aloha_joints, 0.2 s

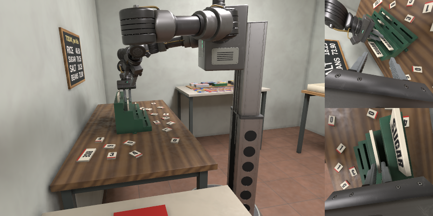R joints 84 13 -99 75 -63 11 -132, 561 -34 168, -9 34 -94, 97 26 0, 15. L joints 84 44 -83 128 -53 -19 -153, 504 102 313, 38 -59 -72, -51 51 -69, 62. Torso joints 843. Base. Camera 240 1108 419, 10 -96 -25, -100 -9 -4
[1.471, 0.769, -1.453, 2.227, -0.927, -0.334, -2.671, 0.56, 1.470, 0.222, -1.728, 1.310, -1.105, 0.194, -2.296, 0.14, 0.843, 0.000, 0.000, 0.000]

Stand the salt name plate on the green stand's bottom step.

[1.471, 0.770, -1.453, 2.228, -0.927, -0.334, -2.671, 0.56, 1.487, 0.229, -1.719, 1.331, -1.118, 0.199, -2.280, 0.13, 0.843, 0.000, 0.000, 0.000]
